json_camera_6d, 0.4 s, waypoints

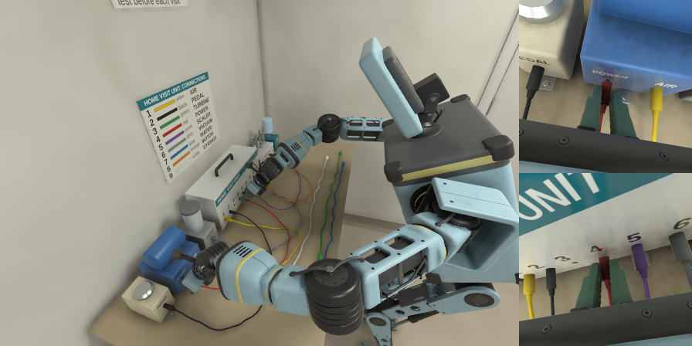R -71 111 1065, -58 61 53, 37 -38 85, 13. L -221 336 752, -51 55 66, 40 -53 75, 12. Base. Camera 729, -9 -83 -56
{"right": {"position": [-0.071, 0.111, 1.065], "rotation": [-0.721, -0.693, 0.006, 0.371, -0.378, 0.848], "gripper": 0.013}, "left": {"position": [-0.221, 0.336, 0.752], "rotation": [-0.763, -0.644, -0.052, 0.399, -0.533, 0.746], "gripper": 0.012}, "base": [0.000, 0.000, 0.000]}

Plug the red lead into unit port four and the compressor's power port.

{"right": {"position": [-0.084, 0.110, 1.072], "rotation": [-0.717, -0.697, 0.007, 0.374, -0.376, 0.848], "gripper": 0.000}, "left": {"position": [-0.233, 0.335, 0.759], "rotation": [-0.757, -0.651, -0.059, 0.399, -0.532, 0.747], "gripper": 0.000}, "base": [0.000, 0.000, 0.000]}
